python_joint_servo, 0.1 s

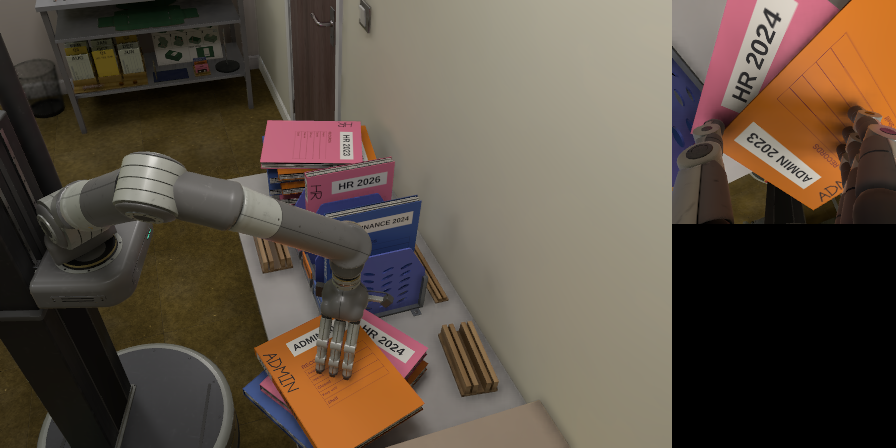R joints 43 51 45 94 -64 66 107, 634 -139 131, -2 -7 -100, -27 -96 7, 152, tips 0 -94 175, 30 92 177, 0 93 177, -30 91 178. Torso joints 732. Base. Camera 579 -915 1181, 3 74 -67, 100 -3 1
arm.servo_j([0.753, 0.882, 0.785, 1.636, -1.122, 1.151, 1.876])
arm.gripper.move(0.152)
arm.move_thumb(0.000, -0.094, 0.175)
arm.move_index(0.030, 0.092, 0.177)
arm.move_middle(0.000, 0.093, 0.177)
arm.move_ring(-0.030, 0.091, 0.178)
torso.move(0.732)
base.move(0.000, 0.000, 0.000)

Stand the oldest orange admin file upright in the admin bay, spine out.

arm.servo_j([0.757, 0.878, 0.789, 1.605, -1.099, 1.169, 1.859])
arm.move_thumb(0.000, -0.091, 0.177)
arm.move_index(0.030, 0.086, 0.178)
arm.move_middle(0.000, 0.087, 0.178)
arm.move_ring(-0.030, 0.088, 0.178)
base.move(0.000, 0.000, 0.001)
